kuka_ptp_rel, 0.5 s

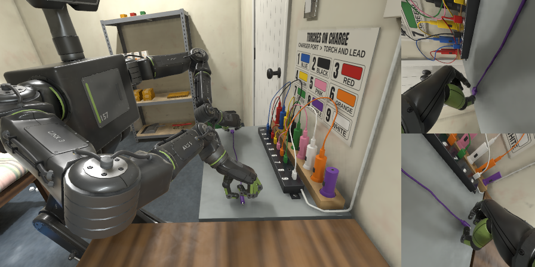R joints 75 26 -99 105 32 -82 76, 497 -79 808, 6 -25 -97, 99 15 2, 10, tips 18 29 106, 18 65 108, 7 44 74, -10 40 66, -21 39 59. L joints 93 46 -131 119 29 -99 86, 428 354 822, -8 70 -71, -98 -19 -7, 12, tips 15 -28 124, 15 -66 126, 6 -44 74, -10 -40 66, -21 -39 59. Torso joints 382. Base. Camera 523 -511 1241, -25 86 -44, 97 23 -11

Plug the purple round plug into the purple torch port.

R: PTP_REL {A1 -0.43, A2 -0.59, A3 -1.68, A4 -1.05, A5 -1.27, A6 1.03, A7 1.26}
R: GRIP(10.0)
L: PTP_REL {A1 -4.28, A2 0.56, A3 2.92, A4 -1.75, A5 -2.55, A6 -0.24, A7 -1.14}
L: SET_thumb({thumb_x 0.9, thumb_y -0.2, thumb_z -0.3})
